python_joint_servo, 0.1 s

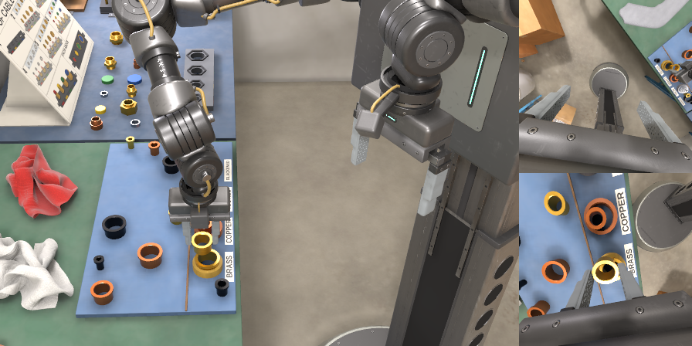R joints 82 29 -116 108 -68 -14 -69, 427 -236 84, -5 -7 -100, -83 56 0, 41. L joints 133 23 -96 131 -70 36 -158, 363 137 465, 0 0 -100, 0 -100 0, 110. Torso joints 905. Camera 895 547 1020, -47 -60 -65, -80 60 2
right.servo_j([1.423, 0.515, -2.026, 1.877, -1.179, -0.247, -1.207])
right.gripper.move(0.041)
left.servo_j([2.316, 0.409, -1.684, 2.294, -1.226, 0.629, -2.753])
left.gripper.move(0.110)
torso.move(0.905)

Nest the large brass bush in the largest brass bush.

right.servo_j([1.407, 0.467, -2.018, 1.854, -1.184, -0.252, -1.180])
right.gripper.move(0.030)
left.servo_j([2.316, 0.408, -1.683, 2.294, -1.226, 0.629, -2.751])
